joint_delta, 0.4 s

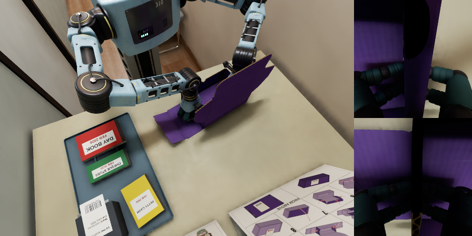R joints 90 25 -107 106 77 -72 -3, 431 -41 -4, 15 0 -99, 5 100 1, 0, tips 19 -7 107, 19 8 106, -19 7 109, -19 -7 110. L joints 73 49 -87 108 72 -91 -34, 445 213 -1, 1 13 -99, 5 99 13, 5, tips 19 3 107, 19 -19 108, -19 -19 108, -19 2 105. Torso joints 641. Base. Camera 716 -313 706, -40 26 -88, 60 80 -3

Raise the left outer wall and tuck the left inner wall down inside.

R521519534507551476473539t500475507i500527509m500526504r500471503 L494486490491489502508495t500495498i500502498m500503498r500494498 T499 B500500500
